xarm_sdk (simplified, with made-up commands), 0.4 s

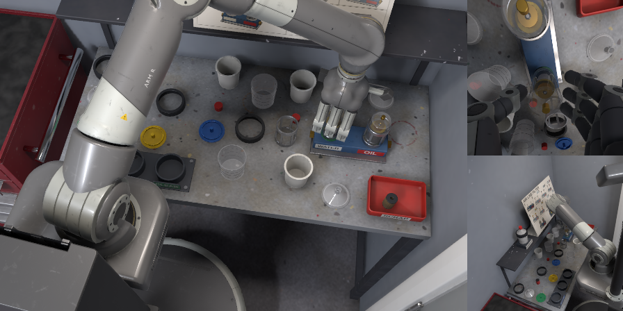R 495 -406 126, -4 1 -100, -99 15 4, 57, tips 0 -41 176, 30 39 178, 0 39 178, -30 39 178. Base. Camera -183 -330 1199, 43 12 -90, 24 -97 -1
arm.set_servo_cartesian([495.5, -405.8, 126.5, 177.8, 0.2, -98.7])
arm.set_gripper_position(321)
arm.move_thumb(0.0, -41.4, 176.1)
arm.move_index(30.3, 38.6, 177.8)
arm.move_middle(0.0, 39.4, 178.1)
arm.move_ring(-30.3, 38.5, 178.1)
base.move(0.0, 0.0, 0.0)

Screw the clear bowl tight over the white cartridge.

arm.set_servo_cartesian([495.3, -405.1, 127.2, 178.7, 0.4, -50.5])
arm.set_gripper_position(318)
arm.move_thumb(0.0, -41.7, 176.1)
arm.move_index(30.3, 37.8, 177.9)
arm.move_middle(0.0, 39.1, 178.0)
arm.move_ring(-30.3, 38.8, 178.2)
base.move(0.1, 0.0, 0.0)
